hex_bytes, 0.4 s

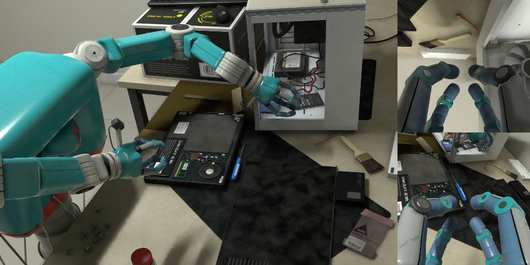R -196 720 912, 66 36 66, 50 45 -74, 26, tips 0 -19 123, 20 0 123, 0 20 123, -20 0 123. L 163 808 1167, 77 62 -13, -31 55 78, 20, tips 0 17 123, 16 0 123, 0 -16 123, -17 0 124. Camera 936, -8 59 80, 99 14 0

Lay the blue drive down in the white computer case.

800800800800800800CB58008008008008008008008008008008008007BC8257F381081781AD1E800800800800800800800800800800800800
